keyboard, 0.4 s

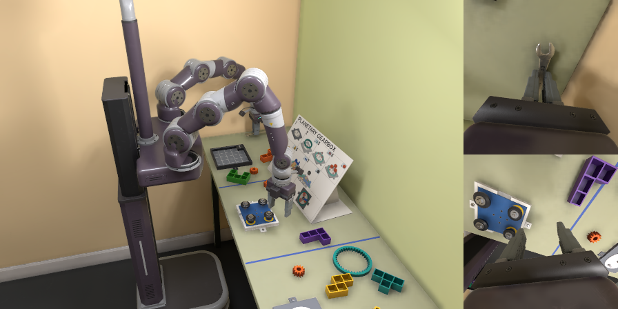R 157 920 1109, -1 100 1, 73 1 -68, 63. L 111 1008 1869, -1 100 0, -29 0 96, 13. Base. Camera 1040, -1 52 85, 100 2 0

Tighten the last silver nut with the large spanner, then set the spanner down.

R> f1 z17 L> d1 f16 x13
